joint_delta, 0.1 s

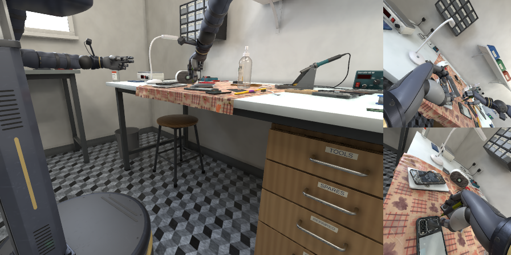R joints 79 40 -112 85 92 -13 -10, 588 -111 816, 11 15 -98, 61 77 18, 24, tips 15 27 124, 24 66 125, 6 65 125, -10 40 66, -21 39 59. L joints -17 27 7 103 121 -36 -4, 469 231 905, 29 -96 0, -96 -29 0, 35, tips 15 -22 124, 24 -72 125, 6 -72 125, -10 -40 66, -22 -39 59. Torso joints 704. Base. Camera -222 -693 856, 77 56 -29, 59 -81 0

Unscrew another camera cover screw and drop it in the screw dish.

R494498491514287502745501t500499500i501501500m500501500r500500499l501500499 L502503497501498503504499t500500500i500500500m500500500r500500500l500500499 T498 B500500500
